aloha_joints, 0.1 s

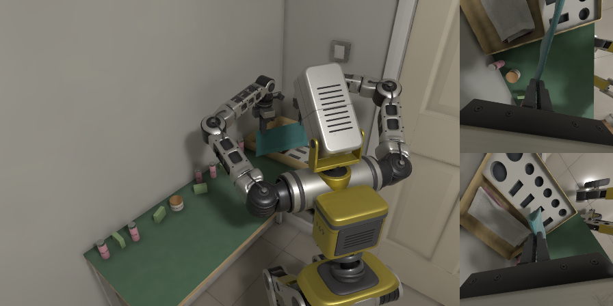R joints 124 27 -107 82 -63 90 -42, 487 -117 197, 8 3 -100, -99 -7 -9, 5. L joints 112 19 -88 79 105 -102 -24, 478 64 196, 8 2 -100, -99 -7 -8, 5. Torso joints 232. Base. Camera -637 465 886, 81 -18 -56, -26 -96 -6
[1.959, 0.327, -1.539, 1.374, 1.827, -1.774, -0.427, 0.04, 2.167, 0.467, -1.861, 1.439, -1.098, 1.566, -0.731, 0.04, 0.232, 0.000, 0.000, 0.000]

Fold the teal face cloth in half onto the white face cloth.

[1.969, 0.263, -1.560, 1.330, 1.774, -1.754, -0.372, 0.00, 2.151, 0.511, -1.856, 1.429, -1.153, 1.526, -0.828, 0.03, 0.232, 0.000, 0.000, 0.000]
